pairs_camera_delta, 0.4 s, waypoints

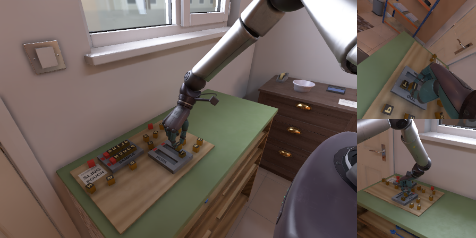R -1 90 670, 3 85 53, -68 40 -61, 8, tips 15 30 124, 15 62 125, 7 45 63, -10 42 56, -22 42 51. Base. Camera 1361, -2 -85 -52

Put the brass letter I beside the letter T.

position x=-2 y=+9 z=+3 grip=-8 thumb thumb_x=+2 thumb_y=+16 thumb_z=-5 index index_x=+3 index_y=-16 index_z=-5 ring ring_x=+0 ring_y=+0 ring_z=+0 little little_x=+0 little_y=+0 little_z=+0
